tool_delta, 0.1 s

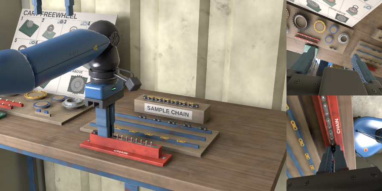R -88 374 870, 0 100 0, -46 0 -89, 10. L -265 127 1184, 0 100 0, 95 0 -30, 94. Base. Camera 420, 0 31 95, 100 0 0

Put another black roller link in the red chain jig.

R500500500500500500515 L500500500 B500500500
